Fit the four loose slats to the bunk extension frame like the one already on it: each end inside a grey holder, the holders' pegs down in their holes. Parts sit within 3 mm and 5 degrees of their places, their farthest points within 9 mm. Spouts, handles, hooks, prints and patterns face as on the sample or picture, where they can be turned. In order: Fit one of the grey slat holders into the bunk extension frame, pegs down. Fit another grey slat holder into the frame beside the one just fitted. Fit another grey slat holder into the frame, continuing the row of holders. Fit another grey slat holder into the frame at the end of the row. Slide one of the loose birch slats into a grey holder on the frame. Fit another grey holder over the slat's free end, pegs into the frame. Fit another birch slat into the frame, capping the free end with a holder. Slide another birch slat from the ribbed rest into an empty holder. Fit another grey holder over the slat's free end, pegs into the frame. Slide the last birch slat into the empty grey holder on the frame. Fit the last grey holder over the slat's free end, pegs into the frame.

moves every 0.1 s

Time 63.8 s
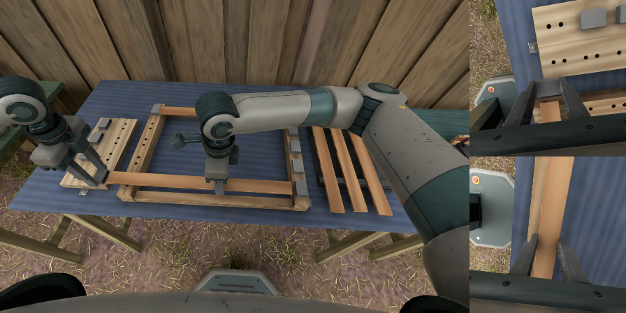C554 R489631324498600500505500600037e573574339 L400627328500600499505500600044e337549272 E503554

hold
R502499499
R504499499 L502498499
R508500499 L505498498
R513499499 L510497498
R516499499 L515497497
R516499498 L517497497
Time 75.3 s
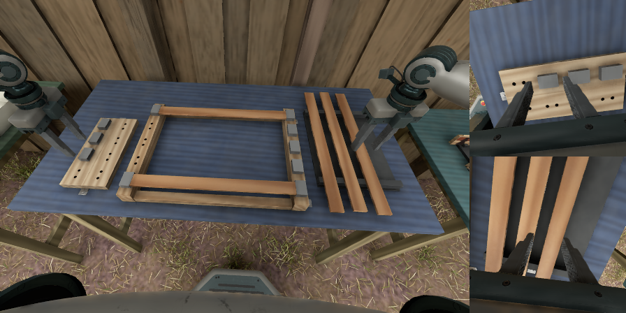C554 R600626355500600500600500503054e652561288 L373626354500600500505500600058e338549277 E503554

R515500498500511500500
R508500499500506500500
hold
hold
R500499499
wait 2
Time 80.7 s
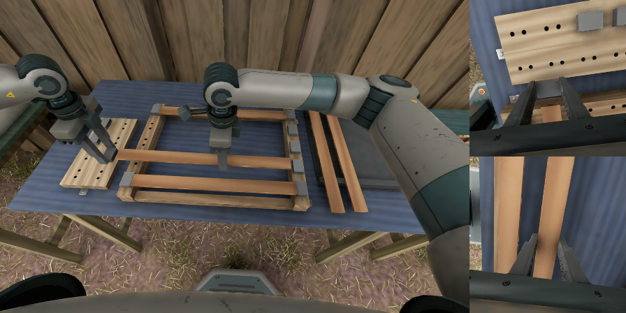C554 R490630343498600500504500600037e576570340 L401627347500600500504500600044e342550285 E503554

R498510498
L502499499
R500500499500500501500
hold
hold
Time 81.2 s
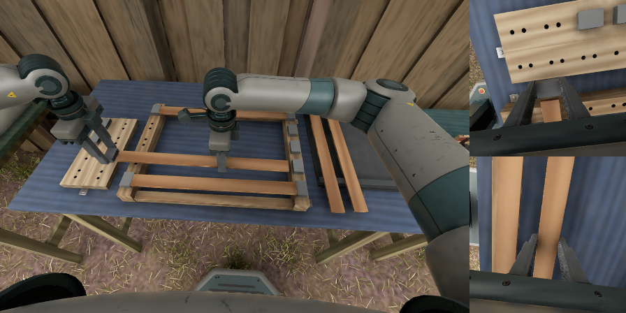C554 R489632343497600500504500600037e575572339 L401627346500600500505500600044e342550286 E503554

R501499499
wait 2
R502498499
R504498499
R509498498 L505499498
R514498498e513498498 L509498498
R517499498e515496498 L514498497
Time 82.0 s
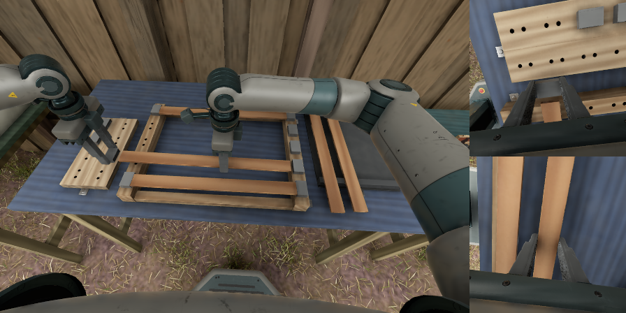C554 R491632342497600500504500600037e578572339 L402627346500600500505500600044e343550286 E503554

R518499498e516498497 L516498498e505497511
R513499498e511498498 L513499498
Re507501498 L509499498
hold
hold
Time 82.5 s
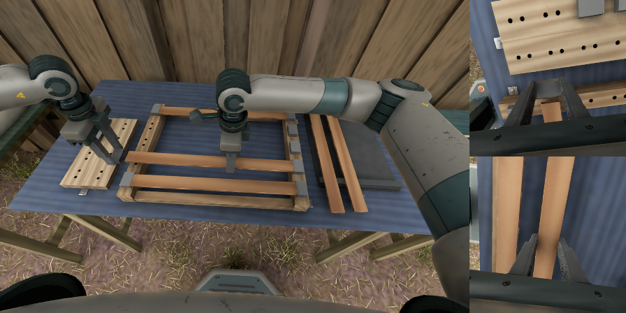C554 R496632342497600500504500600037e582571338 L407627346500600500505500600044e344549289 E503554

R502499499
hold
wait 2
L504498499
L507498498
L513499498
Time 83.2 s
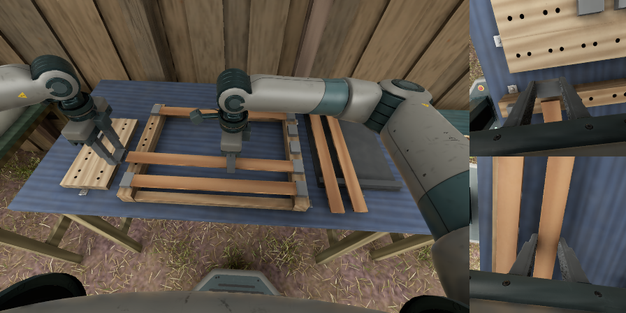C554 R496632342497600500504500600037e582571338 L408627346500600500504500600044e345549290 E503554

L517499498
L520499498
L521499498
L517499498
L515499498
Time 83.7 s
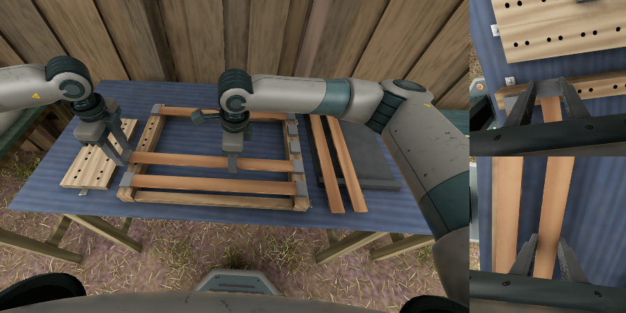C554 R497632342498600500504500600037e583571338 L414628346498600500504500600044e347550295 E503554

L511498498
hold
hold
hold
hold
R498499499500500501517 L508499498
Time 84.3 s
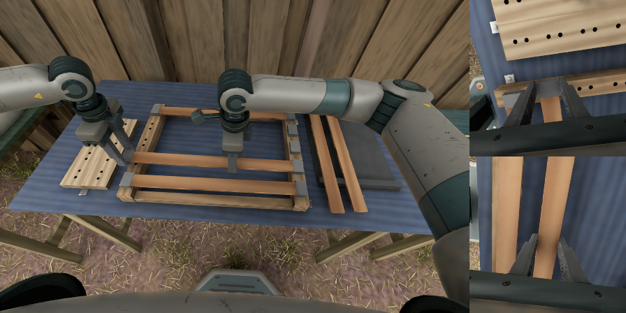C554 R497632342498600500504500600037e583571338 L415628345498600500504500600044e348550296 E503554

R500499499 L512499498
L516499498
R503500499 L520499499
L521499498
R503497499 L519498498
